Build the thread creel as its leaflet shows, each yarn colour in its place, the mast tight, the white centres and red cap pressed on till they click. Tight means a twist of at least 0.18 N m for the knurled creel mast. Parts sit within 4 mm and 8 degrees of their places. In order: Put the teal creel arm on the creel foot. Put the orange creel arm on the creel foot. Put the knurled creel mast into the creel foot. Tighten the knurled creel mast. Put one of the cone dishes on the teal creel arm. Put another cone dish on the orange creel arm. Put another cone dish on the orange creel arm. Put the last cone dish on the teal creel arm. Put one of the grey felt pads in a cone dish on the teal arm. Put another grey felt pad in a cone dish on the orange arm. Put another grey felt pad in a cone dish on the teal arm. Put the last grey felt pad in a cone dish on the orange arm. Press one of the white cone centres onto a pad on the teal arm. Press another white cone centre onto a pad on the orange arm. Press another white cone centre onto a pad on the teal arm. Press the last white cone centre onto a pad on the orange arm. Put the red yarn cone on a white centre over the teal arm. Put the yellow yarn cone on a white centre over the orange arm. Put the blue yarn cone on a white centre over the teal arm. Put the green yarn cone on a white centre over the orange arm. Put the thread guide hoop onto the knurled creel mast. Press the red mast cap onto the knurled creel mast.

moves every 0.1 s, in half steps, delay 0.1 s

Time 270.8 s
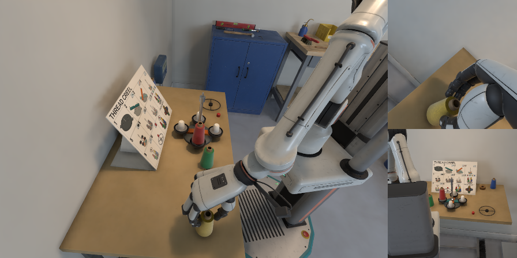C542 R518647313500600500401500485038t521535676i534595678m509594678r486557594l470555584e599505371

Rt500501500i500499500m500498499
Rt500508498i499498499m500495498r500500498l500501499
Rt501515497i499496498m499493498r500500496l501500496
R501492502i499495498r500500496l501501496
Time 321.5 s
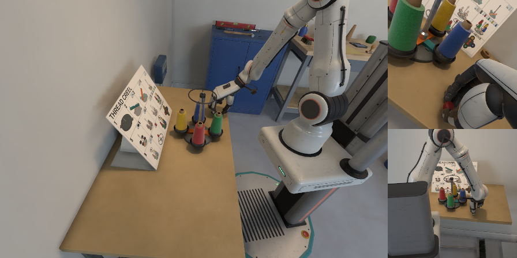C542 R545663469499600500400499495012t522550676i534583678m509583678r486557592l470556583e600511426

R499484498r500500496l501501497
R499470498r500500496l501501497
R499452498t502521493r500501496l500501497
R498436496t502522492i498490496r500501496l500501497
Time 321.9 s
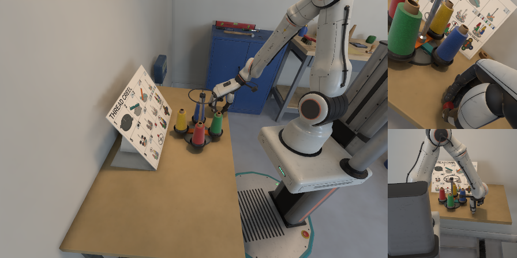C542 R544660469499600500400499495011t522550676i533583678m508582678r486557587l470557578e602510424

R493412490499500498500t502524492i498489496m500488495r500501496l500501497
R487396482t502526490i498487495m500486493r499501496l500501497
R478388473t502528489i498486495m500485493l500501497
R473388466m499485493r499502498
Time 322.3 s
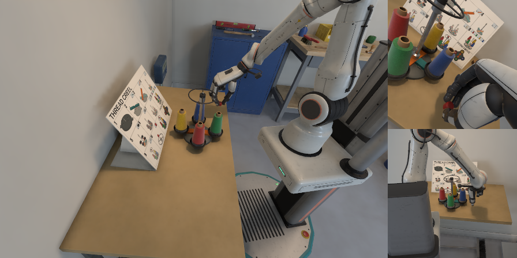C542 R542639466500600500400500496010t522550676i534582677m509582678r486559581l469559574e608504408

R469390457
R466392452r500502499
R465394450
R464396446498502501500
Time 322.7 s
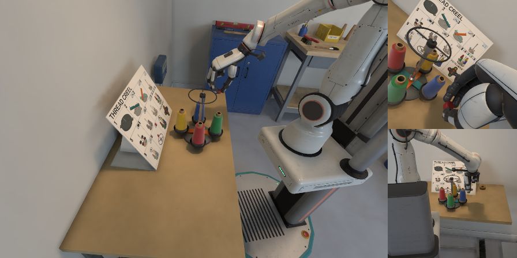C542 R537618458500600501400500496010t522551676i535582677m509582678r486560580l469559572e617501389

R457404436
R450418426
R443442421
R438466416
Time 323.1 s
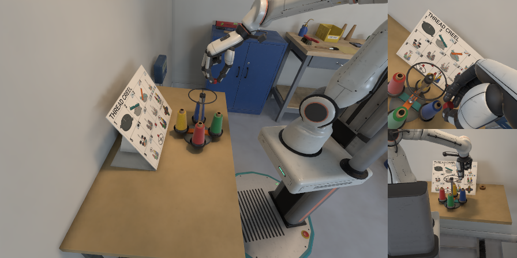C542 R527598444500600501400500497010t522551676i535582677m509582678r486561579l469559572e628503378

R444488423498498501500
R457506436
R471520458
R485526478
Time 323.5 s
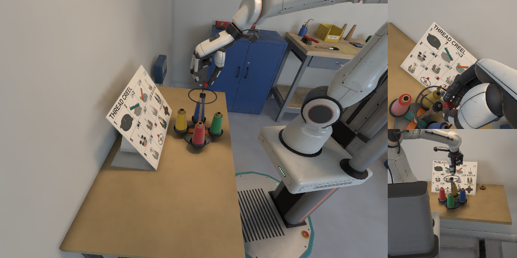C542 R515595427501600501400501496010t522551676i535582677m509582678r486561579l469559572e632503380

R497518493
R499506498
hold
hold
